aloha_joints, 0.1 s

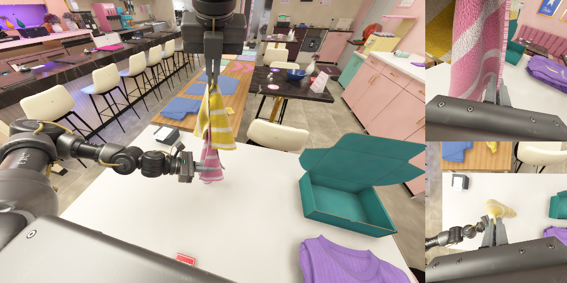R joints 148 -15 -106 71 -70 46 -12, 472 114 538, 29 10 -95, 25 -97 -2, 3. L joints 75 59 -114 133 7 -12 63, 434 114 207, 39 -86 -34, -91 -41 0, 3. Torso joints 756. Base. Head 15 45. Camera 129 22 674, 68 18 -71, 26 -97 0
[1.308, 1.034, -1.982, 2.314, 0.126, -0.212, 1.091, 0.03, 2.582, -0.257, -1.845, 1.248, -1.219, 0.798, -0.210, 0.03, 0.756, 0.000, 0.000, 0.000, 0.264, 0.785]

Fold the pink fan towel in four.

[1.269, 1.028, -1.985, 2.295, 0.151, -0.201, 1.054, 0.00, 2.583, -0.259, -1.846, 1.246, -1.221, 0.799, -0.209, 0.00, 0.756, 0.000, 0.000, 0.000, 0.264, 0.785]
